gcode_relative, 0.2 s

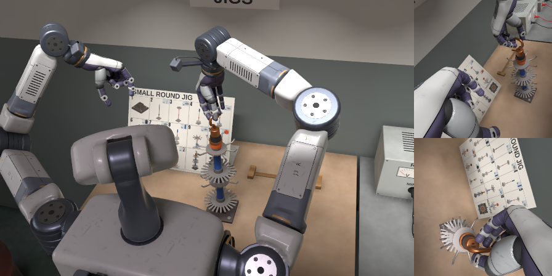R 519 8 404, -32 -28 -90, 69 59 -43, 16, tips 14 31 124, 21 61 125, 4 62 125, -12 61 121, -28 64 110. L 457 253 479, -15 -21 -97, -80 60 0, 36, tips 15 -12 125, 15 -82 125, 7 -44 74, -10 -41 66, -21 -39 60. Base. Camera -361 -301 1075, 73 27 -63, 29 -95 -8

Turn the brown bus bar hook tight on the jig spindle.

T1 G91 G1 X1.8 Y-1.3 Z-0.4 A0.0 B0.1 C-22.5 S12.9
T1 M100 (thumb) 0.1 0.9 -0.4
T2 G91 G1 X0.0 Y0.0 Z0.0 A0.0 B0.0 C0.0 S36.6
